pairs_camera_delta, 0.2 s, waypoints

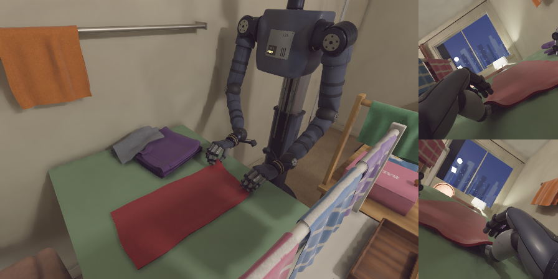R 27 108 992, -46 88 -15, -51 -40 -77, 20, tips 14 30 124, 21 64 125, 4 65 125, -12 64 122, -28 65 110. L 145 185 874, -68 73 7, 50 40 77, 18, tips 15 -30 124, 21 -63 125, 5 -63 125, -13 -63 121, -27 -64 109. Base. Camera 1441, 3 -85 -53

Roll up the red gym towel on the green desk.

R: position x=+1 y=-1 z=-1 rotation rx=+0.0 ry=+0.2 rz=-0.3 grip=+10 thumb thumb_x=+1 thumb_y=-5 thumb_z=+0 index index_x=+0 index_y=+5 index_z=+0 middle middle_x=+0 middle_y=+4 middle_z=+0 ring ring_x=+0 ring_y=+6 ring_z=+0 little little_x=+1 little_y=+7 little_z=+0 | L: position x=+1 y=-2 z=+0 rotation rx=+0.0 ry=+0.2 rz=-0.3 grip=+9 thumb thumb_x=+0 thumb_y=+5 thumb_z=+0 index index_x=+0 index_y=-6 index_z=+0 middle middle_x=-1 middle_y=-6 middle_z=+0 ring ring_x=+0 ring_y=-6 ring_z=+0 little little_x=+0 little_y=-8 little_z=+0 | base forward=+0 left=+0 turn_left=+0.0
